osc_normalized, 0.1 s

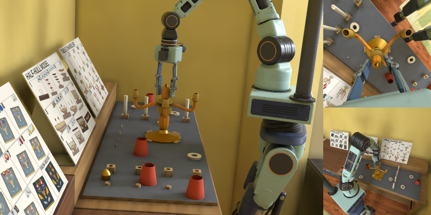R 440 13 1013, 0 0 -100, -97 25 0, 49. Base. Camera 8 1759 1418, 24 -94 -26, -96 -26 6

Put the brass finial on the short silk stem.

[0.000, 0.000, 0.050, 0.000, 0.000, 0.000, 0.29, 0.000, 0.000, 0.000]
